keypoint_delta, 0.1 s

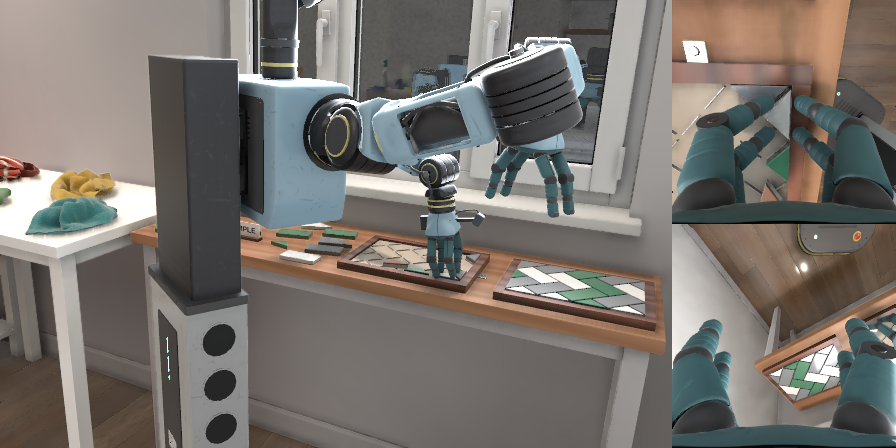R 323 231 967, 0 100 0, -53 0 85, 112, tips 19 -66 131, 19 66 131, -19 66 131, -19 -66 131. L 259 468 1259, 14 99 -7, -43 0 -90, 18, tips 19 17 131, 19 -17 131, -19 -17 131, -19 17 131. Base. Camera 506, 1 28 96, 100 -3 0

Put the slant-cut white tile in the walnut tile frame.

R500500500t500500500i500500500m500500500r500500500 L495486505502500502502499502t500500500i500501500m500501500r500500500 B500500500
